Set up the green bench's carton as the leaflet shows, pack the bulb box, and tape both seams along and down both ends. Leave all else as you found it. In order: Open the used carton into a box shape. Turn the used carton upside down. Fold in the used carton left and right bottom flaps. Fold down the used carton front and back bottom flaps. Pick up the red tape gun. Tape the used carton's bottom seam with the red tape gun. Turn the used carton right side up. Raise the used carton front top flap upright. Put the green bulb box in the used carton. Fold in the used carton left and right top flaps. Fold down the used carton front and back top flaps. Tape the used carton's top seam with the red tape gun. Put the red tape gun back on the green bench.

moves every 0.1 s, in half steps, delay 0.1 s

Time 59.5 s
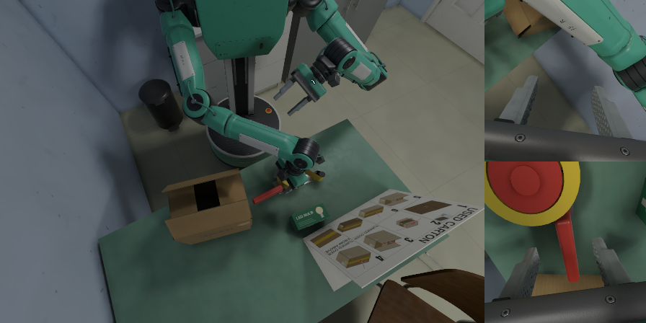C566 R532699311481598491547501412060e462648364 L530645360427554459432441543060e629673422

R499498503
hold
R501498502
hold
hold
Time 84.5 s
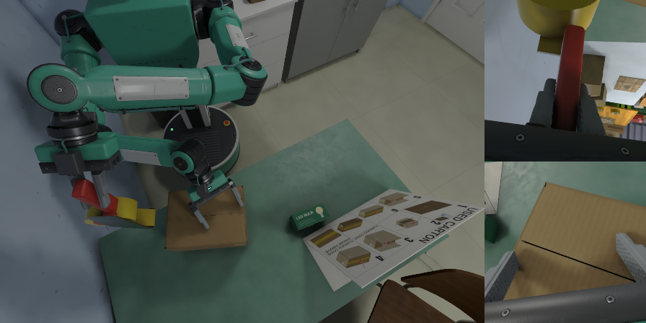C566 R483670276537573442416500446110e376649336 L426611270498573432599511509022e500610350

L506568504e516542497
L508564504501502502500e516538499
L505538503e510526499
L503510501e497510497
hold
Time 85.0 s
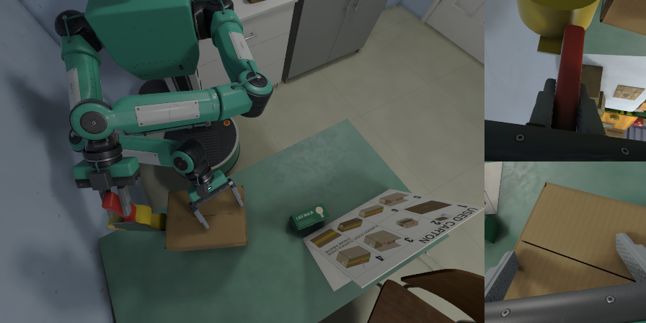C566 R483670276537573443416500446110e376648336 L427624270498573432599511509022e504618350

L501496502500500500500
L500494500
hold
L499498503500500500500
hold
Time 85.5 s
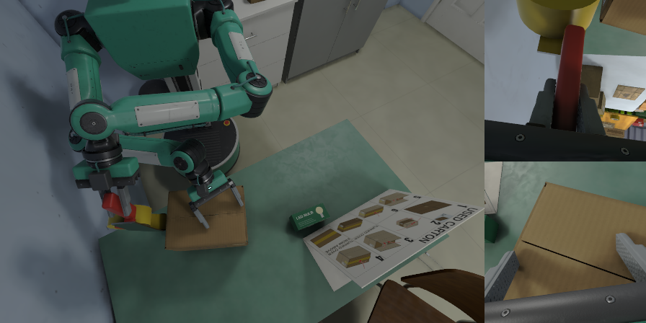C566 R483670276537573442416500446110e376649336 L427624270498574432599511509022e504618350

R499518498 L508496504
L522498510500502500500
L528500510501502497500
L527498506501502496500
R497516499 L516498503500500494500
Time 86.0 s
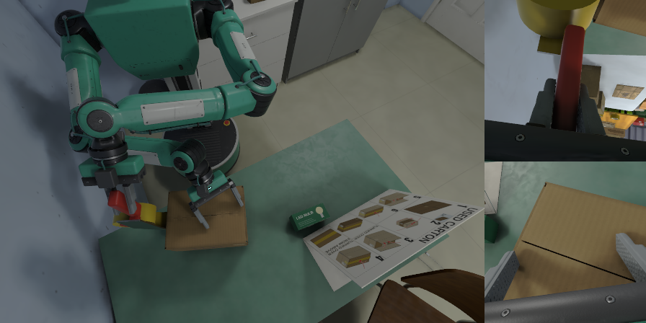C566 R483670276537573443416500446110e376649336 L431624272497574432599511507022e508618351

L513498502
hold
hold
hold
L511480501
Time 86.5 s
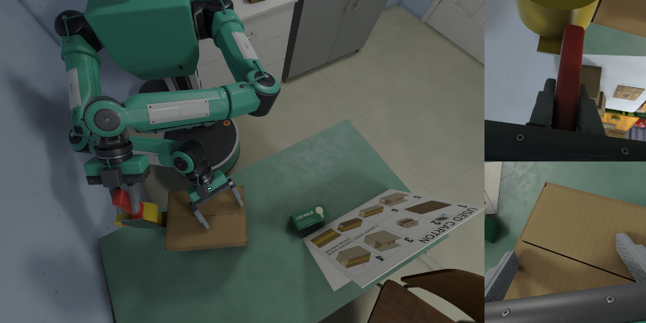C566 R483670276537573443416500446110e377649336 L432624272496574432599511507022e509619352

L513460500500500494500
L515452501
L518454503501498496500
L535460503499498504500
L556470503498498513500
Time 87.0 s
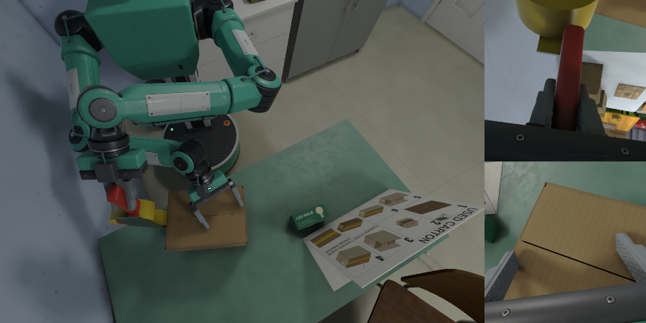C566 R483670276537573443416500446110e377649336 L434615272494574433599515507022e512614353

L573484505499498522500e564534523
L584494506498498526500
L584506506498500526500
L582512505499500523500
L577514504501498516500
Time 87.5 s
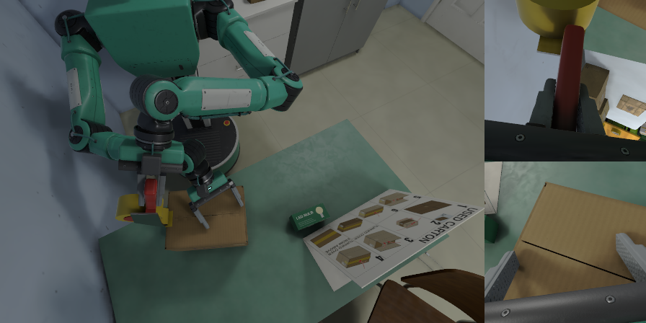C566 R483670276537573443416500446110e376649336 L454612274473566430590543506022e532627362

L566510503501500504500
L542510501501500496500
hold
hold
hold
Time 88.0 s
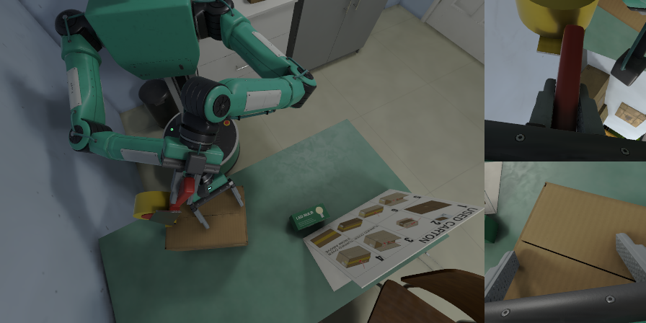C566 R483670276537573443416500446110e376649336 L465613275467563430586551506022e538630367

hold
R497496503503506503500
R495478510503512503500
R490474522500520500500 L500508500
R484484533500528500500
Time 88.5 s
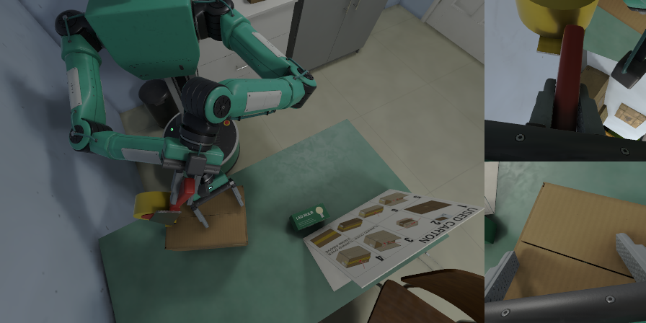C566 R482667278531574441412500453110e378647336 L465613274466563430585552506022e538630367

R483496537500534500500
R485498539500534500500e518486503 L504510501
R485500539500532500500e516472499 L537516503501500502500
R485500537500532500500e515468499 L573522503501500510500e541538535
R487508532500528500500e516472499 L592526505501498515500
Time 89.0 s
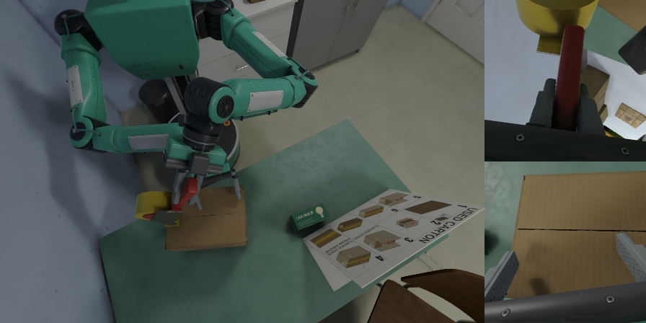C566 R478667287514574434402500480110e381642336 L470614275464561430583555505022e543634371

R489514525500520500500e512476498 L594526505501498515500
R492522513500512500500e504482499 L590526506501500515500
R494526506e502494499 L589528506500500513500
R496520501503500501500 L589530506500498513500
L590532504500498513500
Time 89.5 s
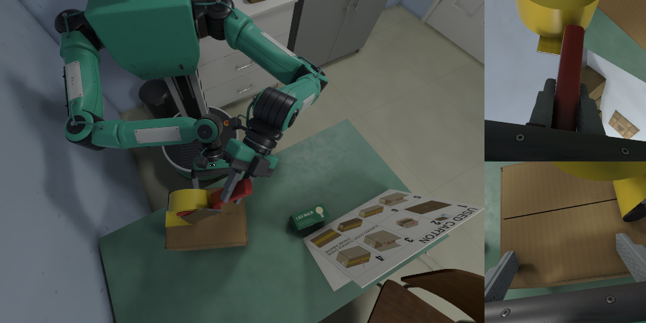C566 R477669292505573432400500493110e382638336 L495620277452552429571571504022e556644386

L589532502500500513500
L589532502502500512500
L590532504501498510500
L590534504499498511500
L590534504501498510500
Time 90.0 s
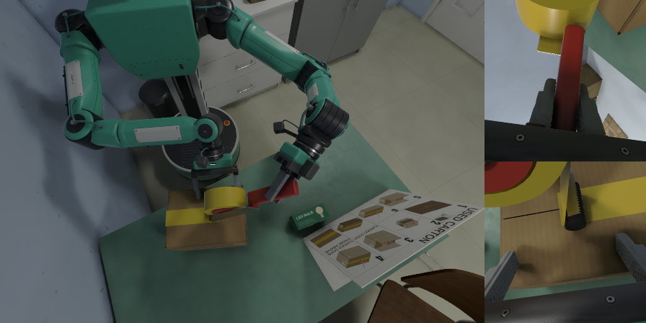C566 R477669292505573432400500493110e382638336 L522628279443540428554584503022e562651398

L587532503501498508500
L577528504501498504500
L562520503500500500500
L534512501501500496500
hold
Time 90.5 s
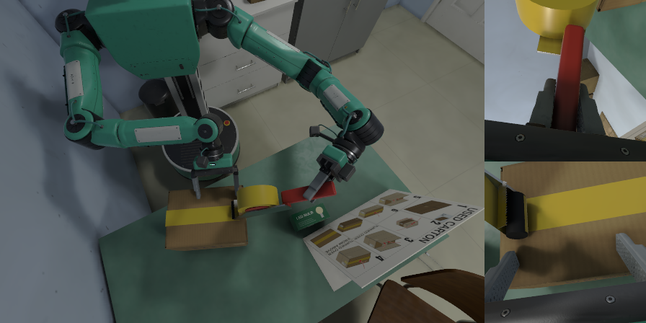C566 R477669292505573432400500493110e382638336 L541632280439533428545589503022e563654403

hold
L497506499
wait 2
L508504499
L521504499
L525506500502500493500
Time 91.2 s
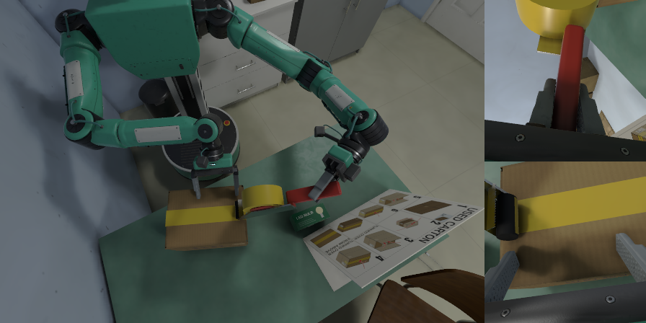C566 R477669292505573432400500493110e382638336 L542632280439533428545589503022e563654403

L522508501501500496500
L517510501501500497500
L515510499
L511512501501500502500
L507510502
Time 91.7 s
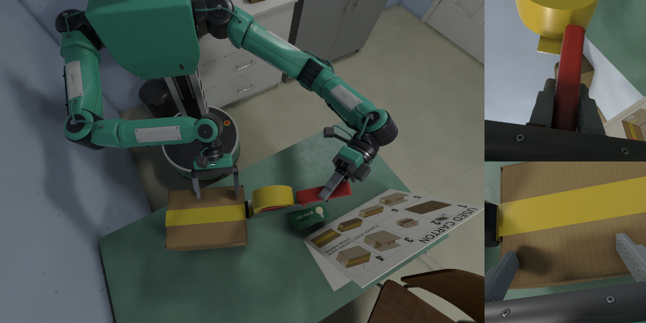C566 R477669292505573432400500493110e382638336 L549635280440535428548588503022e564654403

L501510502500500506500
L492508501499500509500
L485504499499500509500
L485500499501500508500
L485496501
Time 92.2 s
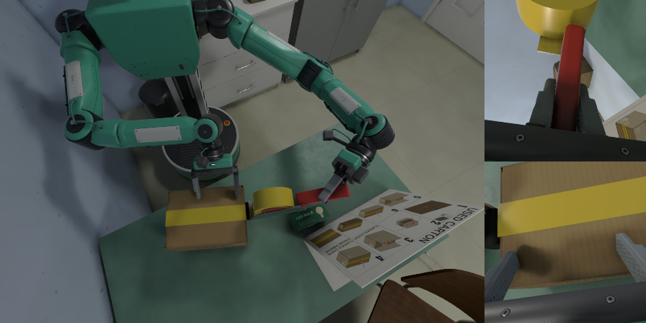C566 R477669292505573432400500493110e382638336 L548639280440534428546589503022e563655404

hold
hold
hold
L489500499
L489506499
L491516499
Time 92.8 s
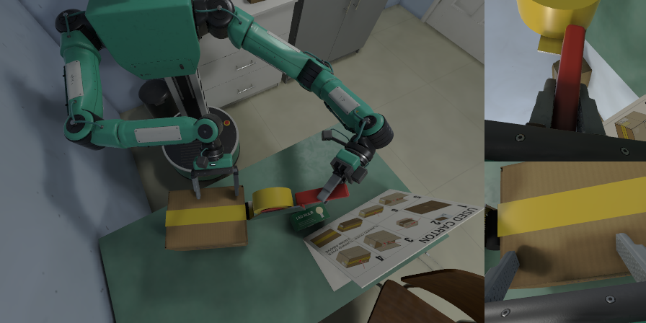C566 R477669292505573432400500493110e382638336 L548640281440535428546589504022e564656405

L489526499
L489530499
L489526499
L489514499
L489502499
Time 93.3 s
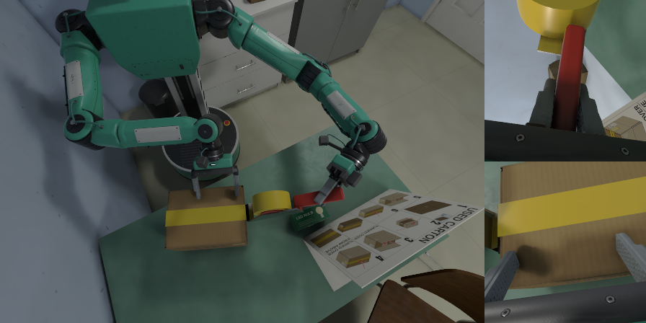C566 R477669292505573432400500493110e382638336 L548647280440535428546589504022e563659406

hold
hold
L480480498499502498500
L470464497499502485500
L457450497501500478500
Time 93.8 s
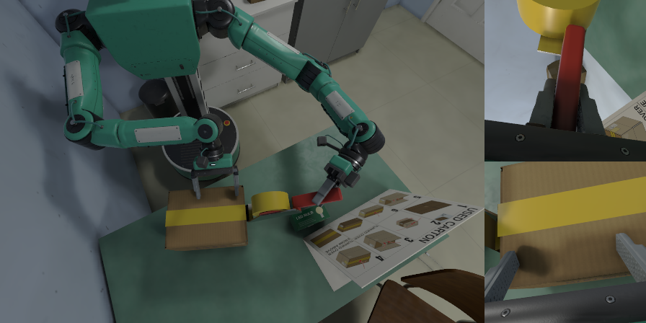C566 R477669292505573432400500493110e382638336 L545644280442539428553585504022e564656405

L451446499502500474500
L449448498500502475500
L451454497501502477500
L455464498501500483500
L462470500500500487500
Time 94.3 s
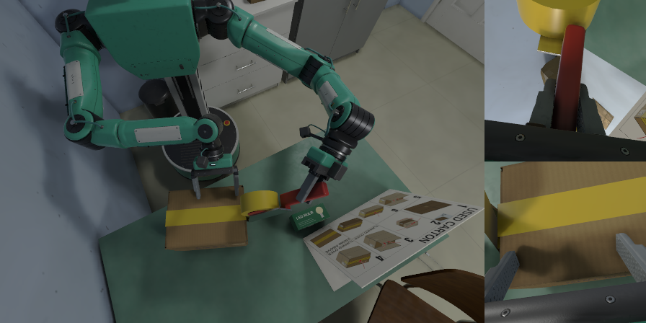C566 R477669292505573432400500493110e382638336 L532632279457556429576565506022e564647399

L475482500501502496500
hold
L494496500
hold
hold
R494490515 L524494503500502513500
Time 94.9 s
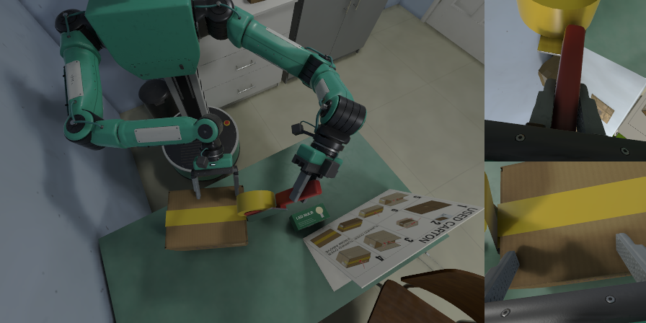C566 R477669292505573432400500493110e382638336 L531631279459558429578562506022e563645398

R493462530 L554488505498502520500
R497436535e501462497 L575470509497498524500
R497434537e501446497 L577452517496496527500
R494458525e499458498 L573458537496494527500
R495486510 L568480560496492527500
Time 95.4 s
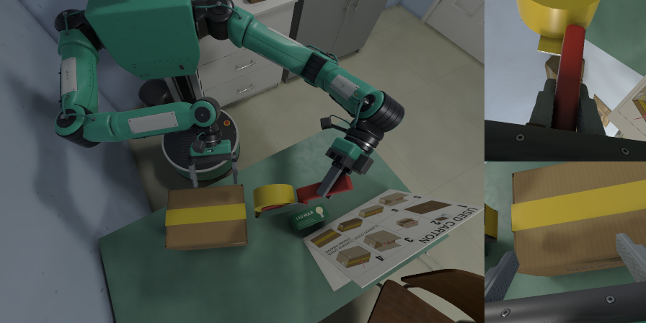C566 R476657299505574433400500492110e381628335 L551624285448546428561579505022e566644403

L556508579497490522500
L545524591497488516500
L540532596496488514500
L538528595497488516500e532472635
L533526588498490513500e528428628
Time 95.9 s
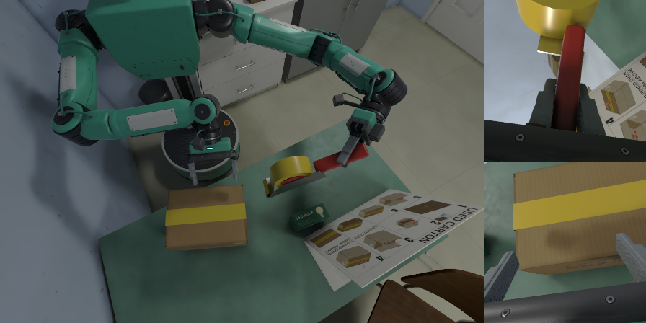C566 R477658299505574433400500492110e381628335 L564631309451535420548587509022e575644436

R496498501 L531524580499492511500e518388618
L525518563499492509500e507388586
L514508537e499440542
L505504522499498504500
L505504515500498506500
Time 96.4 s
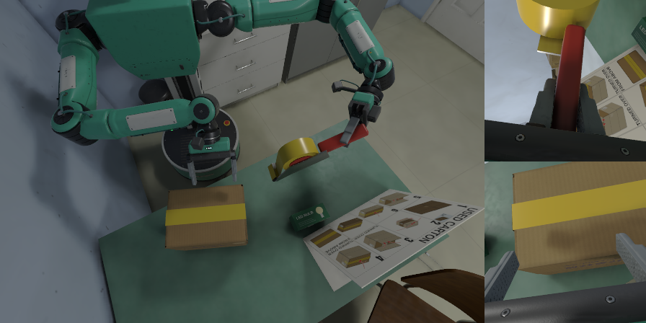C566 R476658299505574433400500493110e381628335 L568636320453533418544589511022e577621456

L506502517e501506510
L503496516497498505500e501516510
L501496515
L501500515497498505500
L503500514e501514508
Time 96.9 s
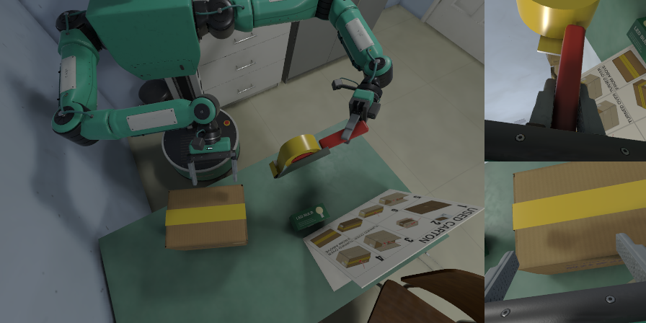C566 R476658299505574433400500492110e381628335 L570637324454532417542590511022e576622461

L503498516497498505500
L503498516
L503498514
L503498514497500505500
L503498514498498507500
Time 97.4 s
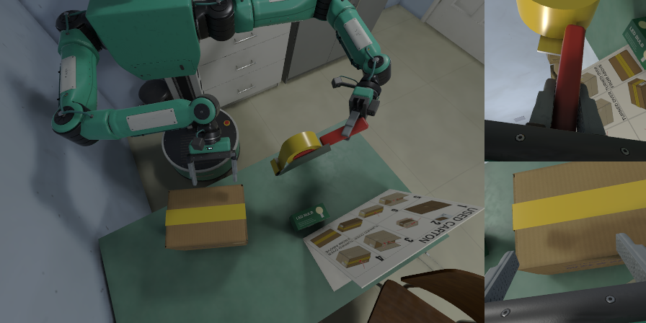C566 R476658299505574433400500492110e381628335 L571638327454531417541590511022e576625464

L501498516
L509506535498496507500
L523514562497492511500
L533522580497490516500e479550570
L536532589497488518500e474552574
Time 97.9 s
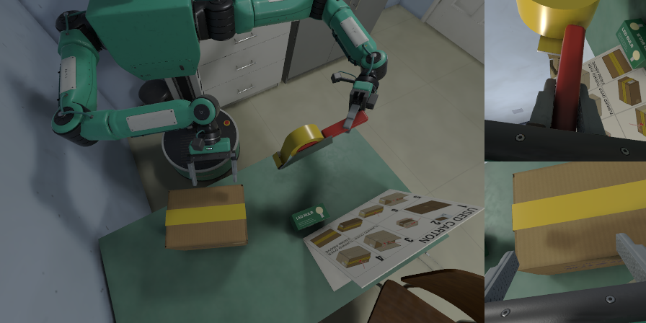C566 R477657299505574433400500492110e381628335 L578644342458526413533594512022e573632476

L538536582503486520500e473536566
L537540566510484524500e477518552
L532542546516482528500
L528540527518482530500
L523538513520484529500
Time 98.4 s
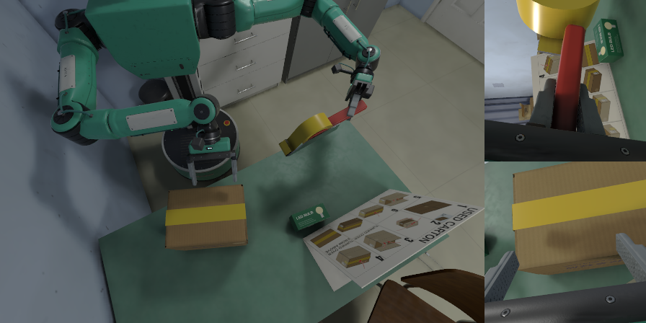C566 R476658299505574433400500493110e381628335 L587655354465528411511596526022e567637489

L519536506522484528500
L518534503522484528500
L515532501522486528500
L518534503521486527500
L518534503521486527500
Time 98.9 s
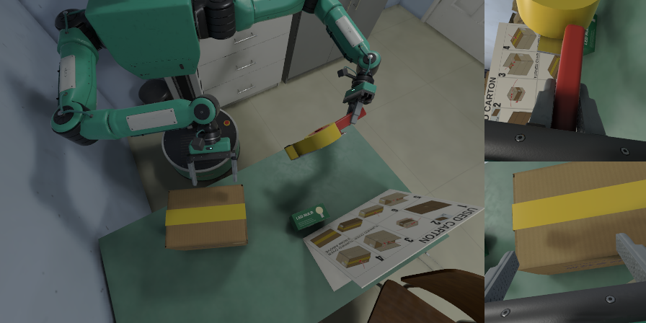C566 R476658299505574433400500492110e381628335 L593666355470540413482587546022e569631486

L515534501522486528500
L515532501520484529500
L515532501520484529500
L516532503522486528500
L516534503521486527500
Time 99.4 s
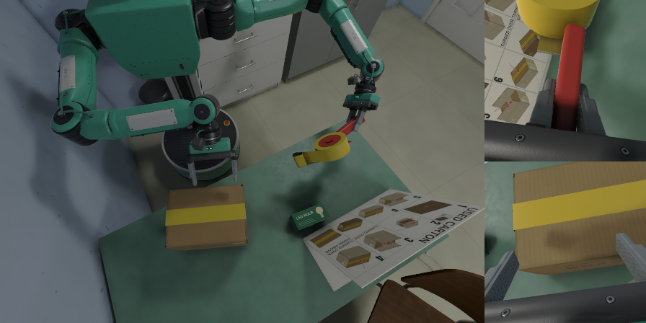C566 R476658299505574433400500492110e381628335 L598677355470551420455567559022e572627480

L516534503520484527500
L513532502520486527500
L515530501521486527500
L515532501521486527500
L516532503520484529500
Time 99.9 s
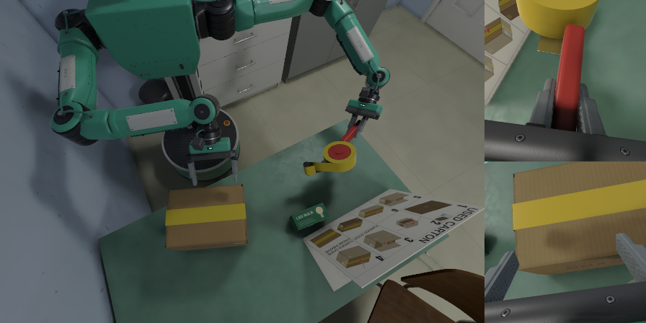C566 R476658299505574433400500492110e381628335 L603688354467561428433539563022e575625471

L514532504520484527500
L514532504520486527500
L513530502520486527500
L513530502520484527500
L511524503516488522500
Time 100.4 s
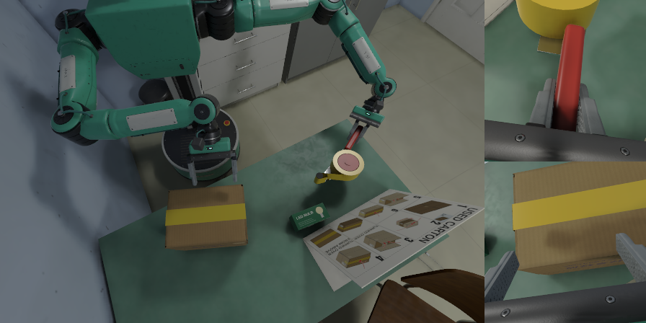C566 R476658299505574433400500492110e381628335 L608699355460567437417503556022e577627459

L505508503508494512500
hold
hold
L496492501494500500500
L496494501
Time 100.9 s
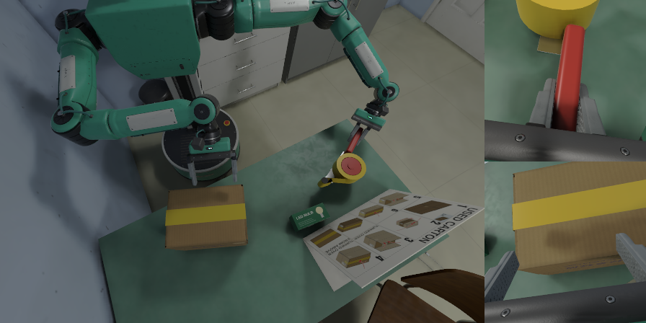C566 R476657299505574433400500492110e381628335 L609700355460568438416499554022e577627457

hold
L496506501
L496540499494500502500
L496562499
L498558501496500501500
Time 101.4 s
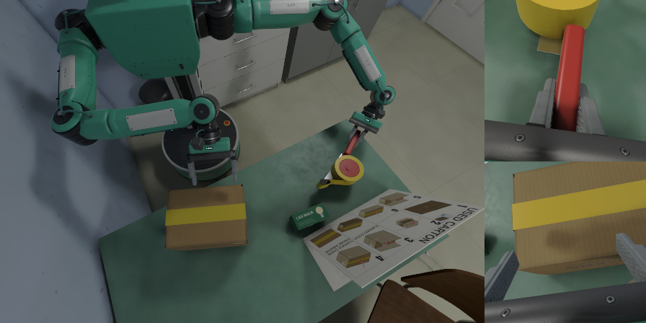C566 R476658299505574433400500492110e381628335 L608709354459566437416499554022e577629453

L498540501
L497526503
L497512503
L497506503
L497506503499502498500
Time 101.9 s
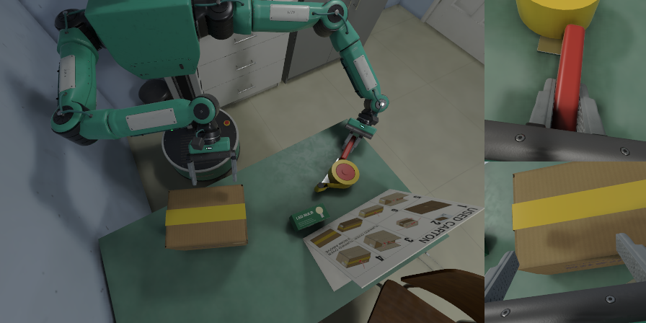C566 R476657299505574433400500492110e381628335 L609716354459564436416500554022e577631448

hold
hold
L498496501496500501500
hold
hold
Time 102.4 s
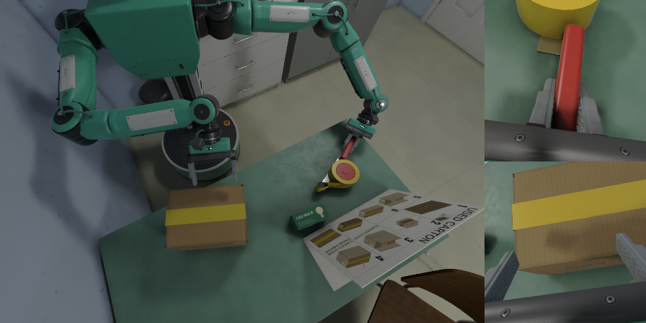C566 R477658299505574433400500492110e381628335 L609716354458563435416500554022e577631448

hold
hold
L499494503496500501500
hold
hold
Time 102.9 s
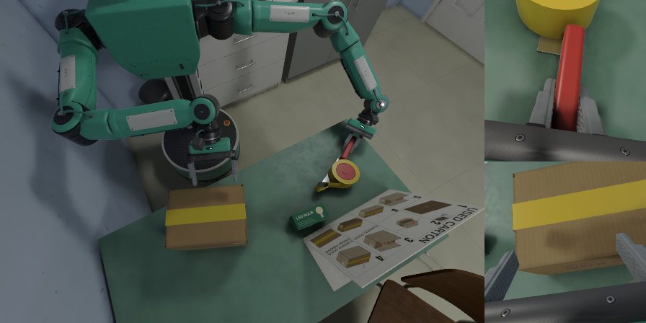C566 R476658299505574433400500492110e381628335 L609716354458563435416500554022e577631448

L496494501
L496496501500500500538
hold
hold
hold
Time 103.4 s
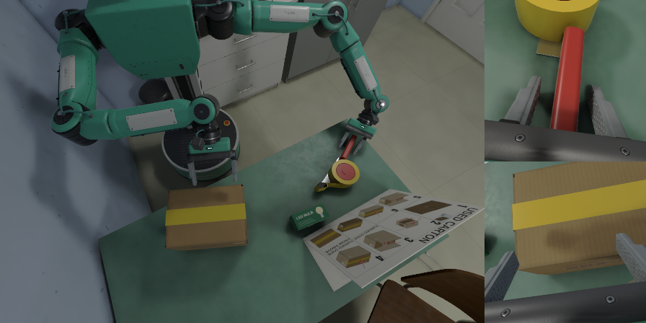C566 R476657299505574433400500492110e381628335 L609716354458563435416500554060e577631448

hold
L506486517505500496500
L518468534506500494500
L524454547503500497500
L525450549
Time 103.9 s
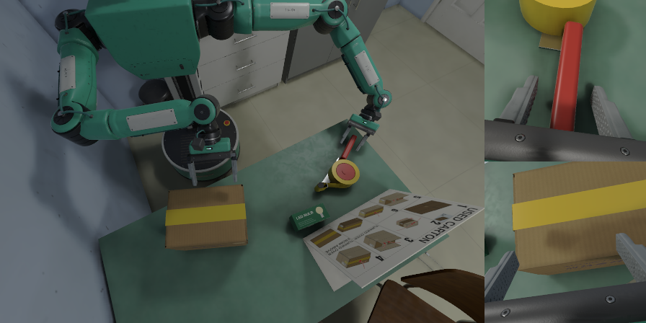C566 R476657299505574433400500492110e381628335 L613709361460566437416500554060e577629454

L520464534
L506484513
hold
hold
L484466478497502503540
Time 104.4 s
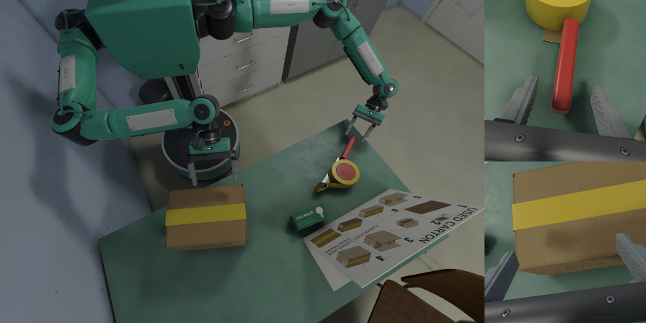C566 R476658299505574433400500492110e381628335 L615706364459566437416500554060e577628457

L469436451495502504540
L460434435493502504540
L455446428492502507521
L451460422491504509500
L450474420490504508500
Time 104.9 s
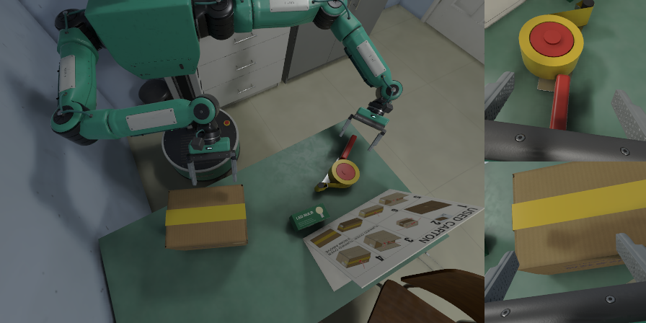C566 R476658299505574433400500492110e381628335 L604692344453558434418499557110e577628454

L450478418488504508500
L450478418488504508500
L450478418490502508500
L448480418490502508500
L450478420490504508500e493506435
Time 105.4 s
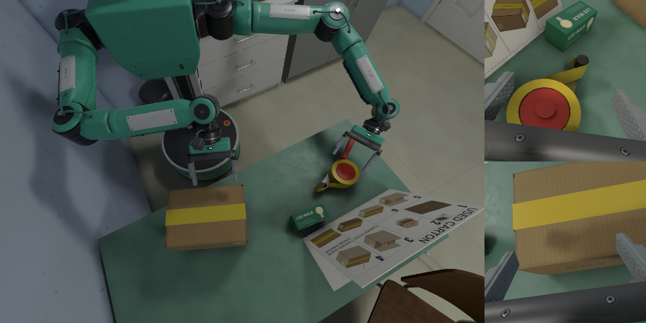C566 R476658299505574433400500492110e381628335 L592687323448549430420499559110e577631440

L450478420490504508500
L449476416488504508500
L452482425490502508500
L470488455
L487492487498500501500
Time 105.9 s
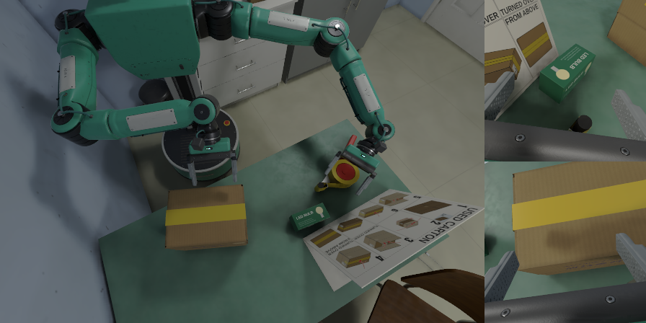C566 R476658299505574433400500492110e381628335 L580683303443539428421498562110e575633425

L499494503498500501500
hold
hold
hold
hold
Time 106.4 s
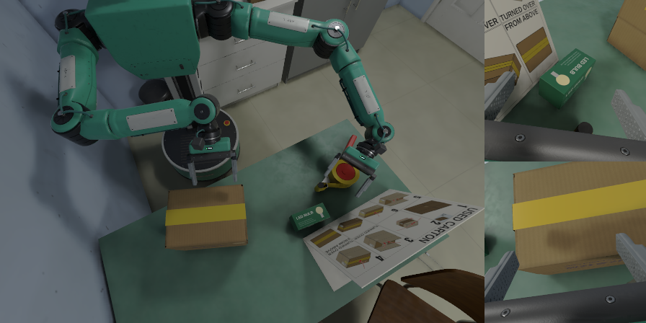C566 R476658299505574433400500492110e381628335 L580683303442539428422498562110e575633425

hold
L499498504
hold
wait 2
R496468501
R497440503
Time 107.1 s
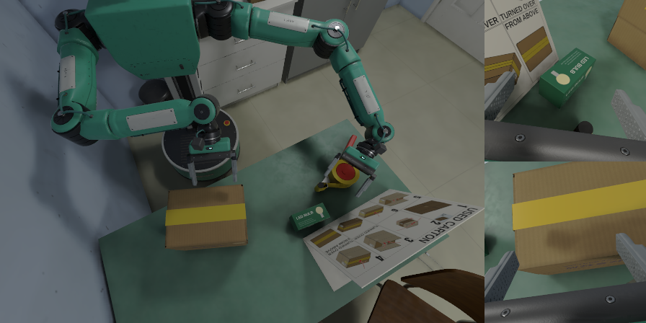C566 R476657299505574433400500492110e381626335 L581683303442539428422498562110e575633425

R499428503
R499434503 L497496503
R497458503
hold
hold
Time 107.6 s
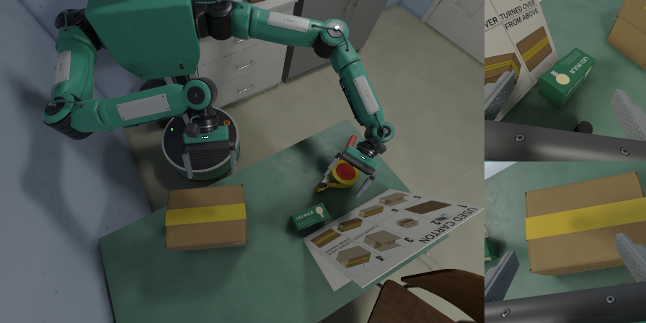C566 R476643299505574433400500492110e382619335 L581683304442539428422498562110e575633425

R498498501
B501501501
B508506506
B519516515
B529525524
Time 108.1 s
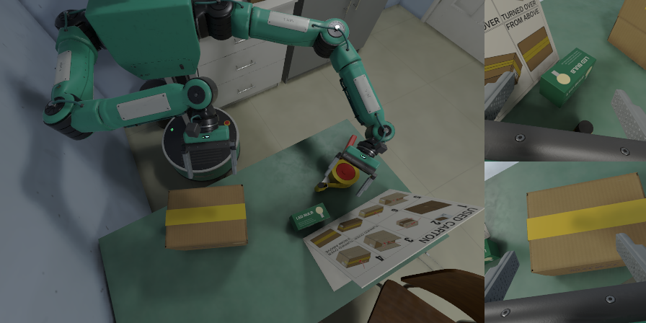C566 R482642298507574433400501490110e388619331 L586682305444539427420499560110e579634425

B533529527
B530525523
B519516515
hold
hold
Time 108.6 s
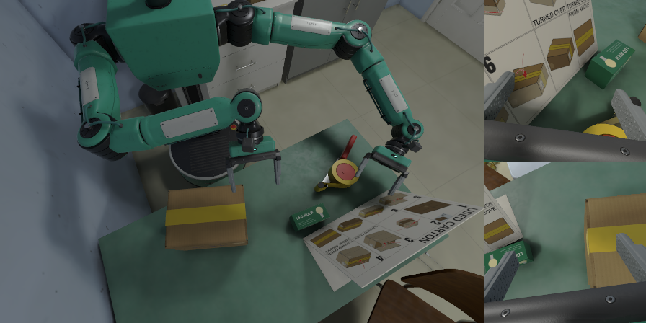C566 R508644290511575434401499483110e409619319 L611685305449539423416498555110e593633426

hold
hold
hold
hold
hold
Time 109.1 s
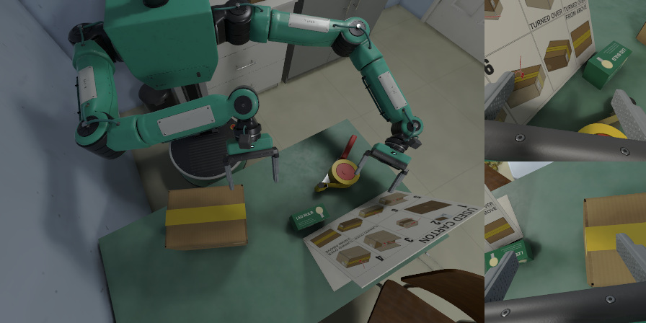C566 R506643291511575434401500484110e409619320 L609684305449539423416498555110e593634426

hold
hold
hold
R485484507506488492500 L492464528501502496500
R471468514511476484500 L485428556499502492500
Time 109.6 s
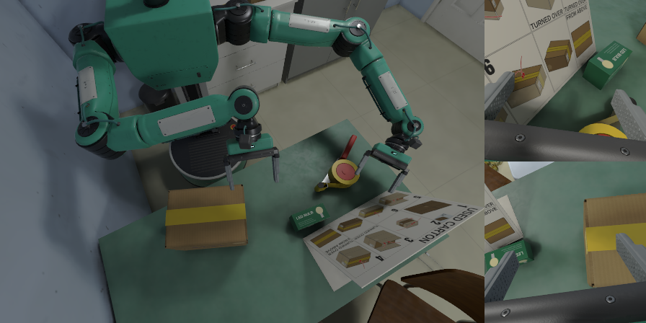C566 R506642292512575435402501482110e406620318 L609683306449539423416498555110e593632429

R460458520512472479500 L479410570499502490500
R461458521512470479500 L478412568499502490500
R466462518513470481500 L483418564501502489500
R469464515513472481500 L485420562501504491500
R468462517515472480500 L483418564499504492500
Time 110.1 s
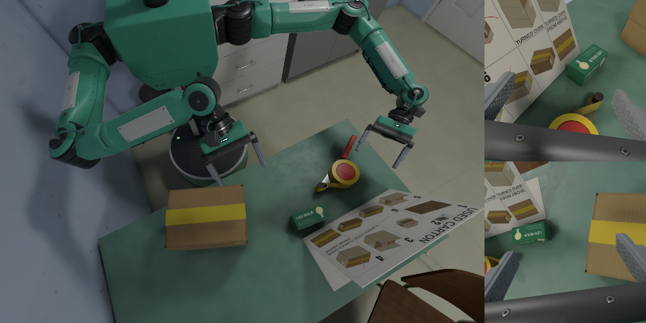C566 R496631296545576453413524456110e386624313 L604658326452545424418507557110e593626453

R464460518515470480500 L479416564499504492500
R462460519512470479500 L465418560498504494500
R462460519512472479500 L448424553496504499500
R465460520513472481500 L424444532490506508500
R465458520513470481500e482516502 L405466513486508515500e492510528
